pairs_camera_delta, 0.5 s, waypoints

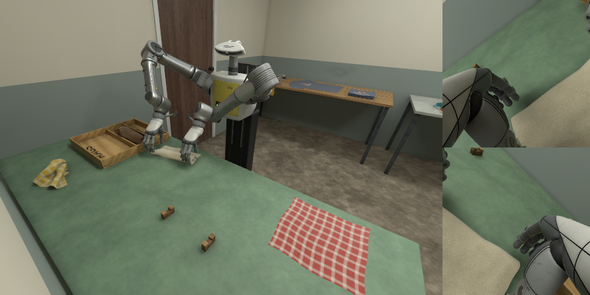R -354 -11 1099, -4 88 48, -34 44 -83, 78, tips 11 4 133, 25 98 135, 6 98 135, -12 99 132. L -163 35 1030, -4 87 48, 44 -42 79, 79, tips 11 -3 134, 25 -99 136, 7 -98 136, -11 -99 131. Base. Camera 1410, 3 -87 -50

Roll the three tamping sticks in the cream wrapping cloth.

R: position x=-2 y=+8 z=-1 grip=+1 thumb thumb_x=+0 thumb_y=+0 thumb_z=+0 index index_x=+0 index_y=+0 index_z=+0 middle middle_x=+0 middle_y=+0 middle_z=+0 ring ring_x=+0 ring_y=+0 ring_z=+0 | L: position x=+1 y=+6 z=+3 grip=+1 thumb thumb_x=+0 thumb_y=+0 thumb_z=+0 index index_x=+0 index_y=+0 index_z=+0 middle middle_x=+0 middle_y=+0 middle_z=+0 ring ring_x=+0 ring_y=-1 ring_z=+0 | base forward=+0 left=+0 turn_left=+0.0
